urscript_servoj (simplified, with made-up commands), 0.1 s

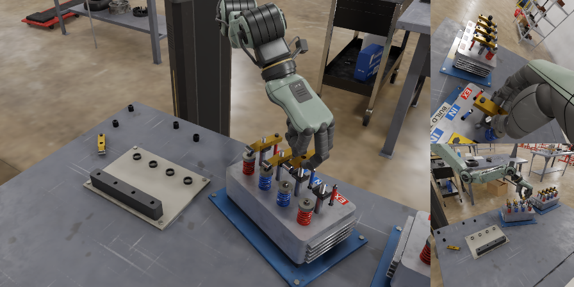R joints 25 42 72 18 -78 -28, 776 -240 217, 3 0 -100, 100 7 3, 15, tips 20 39 149, 31 73 150, 8 73 150, -13 51 67. Torso joints 758. Base. Camera 1205 -687 703, -69 39 -61, 50 87 -1
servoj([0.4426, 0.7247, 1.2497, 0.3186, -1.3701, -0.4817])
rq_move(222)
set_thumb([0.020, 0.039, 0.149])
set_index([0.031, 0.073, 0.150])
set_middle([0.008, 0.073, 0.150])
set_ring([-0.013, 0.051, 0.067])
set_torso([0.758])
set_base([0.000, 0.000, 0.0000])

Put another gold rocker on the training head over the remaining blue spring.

servoj([0.4481, 0.7234, 1.2367, 0.3348, -1.3596, -0.4962])
rq_move(255)
set_thumb([0.021, 0.054, 0.144])
set_index([0.030, 0.065, 0.148])
set_middle([0.008, 0.065, 0.147])
set_base([0.000, 0.000, 0.0003])
